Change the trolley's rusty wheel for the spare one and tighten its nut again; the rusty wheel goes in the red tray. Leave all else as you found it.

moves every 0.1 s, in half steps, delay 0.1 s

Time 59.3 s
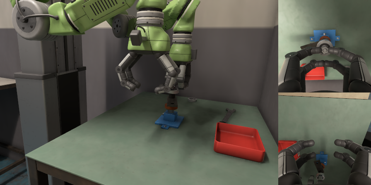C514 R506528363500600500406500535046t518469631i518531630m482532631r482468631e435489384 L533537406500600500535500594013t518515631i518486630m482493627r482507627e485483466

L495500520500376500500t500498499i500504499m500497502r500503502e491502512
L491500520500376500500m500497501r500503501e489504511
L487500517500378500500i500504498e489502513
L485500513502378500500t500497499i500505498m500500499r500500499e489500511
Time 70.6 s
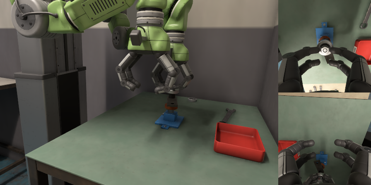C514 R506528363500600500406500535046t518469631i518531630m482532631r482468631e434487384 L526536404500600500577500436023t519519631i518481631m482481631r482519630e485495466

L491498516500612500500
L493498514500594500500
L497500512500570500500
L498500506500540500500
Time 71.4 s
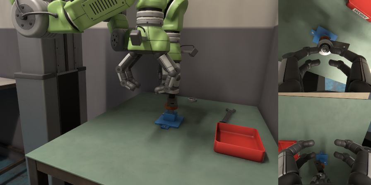C514 R506528363500600500406500535046t518469631i518531630m482532631r482468631e434487384 L525536408500600500503500400023t519519631i518481631m482481631r482519630e483497468

L498500500500498500500t500494500i500505500m500505500r500495500
L498500500500494500500
L500500498500478500500i500505500m500505500
L500498494500458500500t500500499i500503498m500502499r500498499
L503498490500428500500t500494495i500512493m500511493r500490494
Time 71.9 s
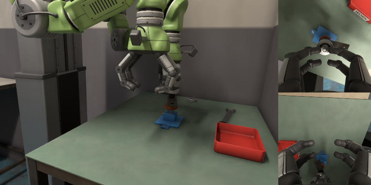C514 R506528363500600500406500535046t518469631i518531630m482532631r482468631e434487384 L525536407500600500514500401014t519515631i518485631m482486631r482514630e483496467

L505500486500400500500t500487491i500520486m500519487r500482488
L509500486500388500500t500486491i500522485m500519487r500481487
L513498489500386500500t500485492i500522487m500512493r500487493
L514498493500384498500t499487493i500519489m500509496r500490495
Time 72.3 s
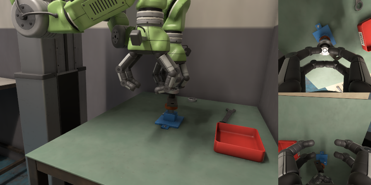C514 R506528363500600500406500535046t518469631i518531630m482532631r482468631e434487384 L526536405499600500568501427012t519514630i518486630m482495625r482507625e484493466

L516498495500384498500t499489494i500517491m500507497r500492497
L516498499498386500500t499492495i500514493m500504499r500496498
L516498503498384500500t500494497i500510495m500501500r500499500e504488498
L516500507500384500500t501496497i500508496m500499501r500501501
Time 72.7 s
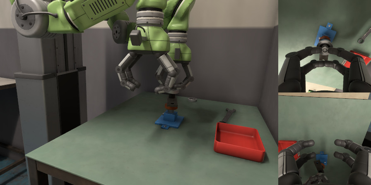C514 R506528363500600500406500535046t518469631i518531630m482532631r482468631e434487384 L529536403500600500600500501012t518514631i518486631m482495626r482506626e486489465

L516500509500384500500t501497498i500506497m500497502r500502501
L511500513500386500500t500497499i500505498m500497502r500503502
L509498517500386498500t500498499i500504499m500497502r500503502
L507498518500386500500i500503499m500497502r500503502
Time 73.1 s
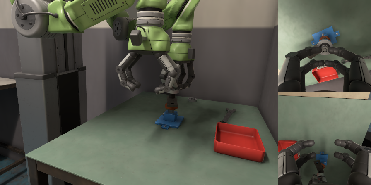C514 R506528363500600500406500535046t518469631i518531630m482532631r482468631e434487384 L533536405500600500558500581013t519515631i518486631m482492628r482509628e486484465

L503500518500384500500t500498499e496494508
L499500518500384500500r500502500e493500510
L495500520500384500500r500501500e491502512
L491500518500384500500t500497499i500505498m500501499r500499499e489502511
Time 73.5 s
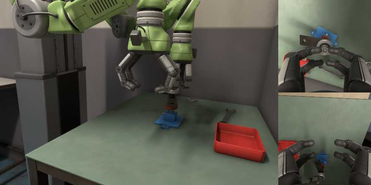C514 R506528363500600500406500534046t518469631i518531630m482532631r482468631e434487384 L534536408500600500489500599013t518515631i518486631m482490630r482511630e485483467

L487500515502384500500t500496498i500506497m500502499r500498499e489504511
L485500513500384500500t500495498i500507496m500503498r500496498e489504511
L483500511500384500500e489502511
L482498507500386500500t500496498r500498499e491502512
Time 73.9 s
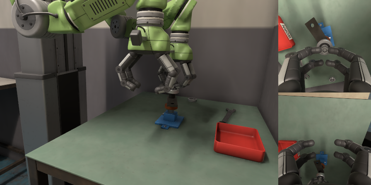C514 R506528363500600500406500534046t518469631i518531630m482532631r482468631e434487384 L531536412500600500413500549013t518514631i518486631m482491628r482509628e482484470

L480498503500384500500i500507497e492500508
L480500499500384500500r500501500e494500506
L482500495500388500500t500497499i500506498m500499501r500501501e496498504
L484500493500406500500t500498499m500498501r500502501e498500502
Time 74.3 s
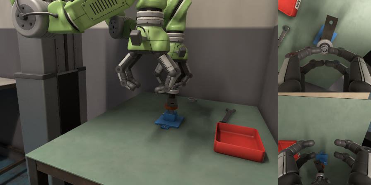C514 R506528363500600500406500535046t518469631i518531630m482532631r482468631e434487384 L528536412500600500402500479013t518514631i518485631m482492628r482508628e481484472

L488498495500428500500i500505498r500502501e500504500
L494500498500460500500m500498501r500502501e500504498
L498500498500484500500t500498499i500504498m500498501r500502501
hold
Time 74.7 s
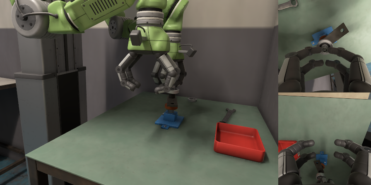C514 R506528363500600500406500535046t518469631i518531630m482532631r482468631e434488384 L526536411500600500426500433013t518514631i518485631m482491629r482510629e480484472

Li500505498m500501500r500499500
Li500505498
L498500500500502500500t500499500i500502500m500501500r500499500
Lt500501500i500499500m500499500r500501500
L500500502500504500500i500499500m500497500r500503500
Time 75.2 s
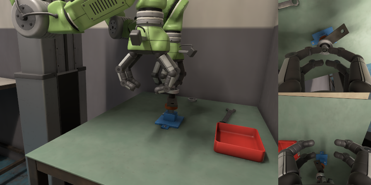C514 R506528363500600500406500535046t518469631i518531630m482532631r482468631e434487384 L526536411500600500427500432014t518515631i518485631m482491629r482510629e480484472

L500500502500510500500t500502500i500498500m500496500r500504500
L502500504500530500500t500503500i500497500m500496500r500504500
L506498504500552500500t500505499i500495499m500495500r500505500
L512498505500582500500r500503500
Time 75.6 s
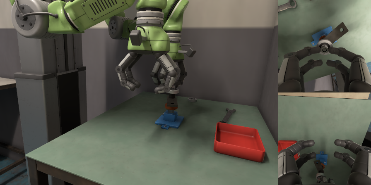C514 R506528363500600500406500535046t518469631i518531630m482532631r482468631e434487384 L526536411500600500420500440018t518517631i518483631m482487629r482513629e480485472

L516500507500606500500t500501500i500499500m500496501r500504501
L518500503500618500500i500501500m500497501
L518500499500620500500
L516498495500620500500
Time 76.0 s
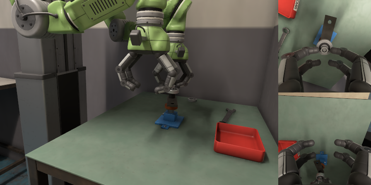C514 R506528363500600500406500535046t518469631i518531630m482532631r482468631e434487384 L530536412500600500401500516023t518520631i518480631m482482630r482518630e482489470

L516500493500620500500
L513500489500620500500
L511500485500620498500
L505498482500620500500
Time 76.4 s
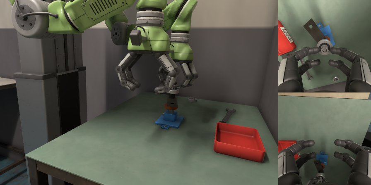C514 R506528363500600500406500535046t518469631i518531630m482532631r482468631e434487384 L533536411500600500439500579023t518519631i518481631m482482630r482518630e484491467

L503498482500620500500
L497500484500620500500
L493500484500620500500
L489500485500620500500e502502492
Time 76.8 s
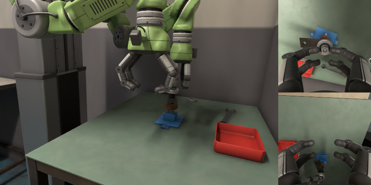C514 R506528363500600500406500535046t518469631i518531630m482532631r482468631e434487384 L534536407500600500522500598023t518519631i518481631m482482630r482518630e487494464

L487498487500620500500m500499501e500498496
L484498491500618500500e498498500
L482500493500620500500e496500502
L482500497498620500500e494498506
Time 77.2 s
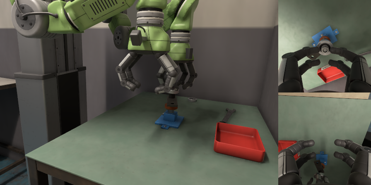C514 R506528363500600500406500535046t518469631i518531630m482532631r482468631e434487384 L531536404500600500593500537023t518519631i518481631m482481631r482518630e487495463

L480500501500620500500e494500508
L482498505500620500500e491502510
L481498509500620500500e491500512
L485500513500620500500e489500513
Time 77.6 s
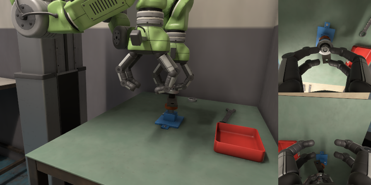C514 R506528363500600500406500535046t518469631i518531630m482532631r482468631e434487384 L527536403500600500593500463023t518519631i518481631m482481631r482518630e485495464

L487500515500616500500e491502514
L491500514500598500500e491500512
L493500512500574500500e493500510
L498500508500542500500
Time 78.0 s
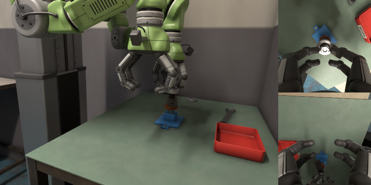C514 R506528363500600500406500535046t518469631i518531630m482532631r482468631e434487384 L525536406500600500531500405023t518519631i518481631m482481631r482518630e483495468

hold
hold
hold
hold
L498498500t500495500i500505500m500505500r500496501
